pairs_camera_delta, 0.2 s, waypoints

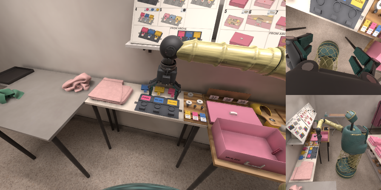R 102 -5 602, -2 75 66, 98 16 -15, 112. Base. Camera 635, 0 -76 -65

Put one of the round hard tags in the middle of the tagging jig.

position x=+34 y=+9 z=+3 rotation rx=-0.4 ry=+0.7 rz=+0.1
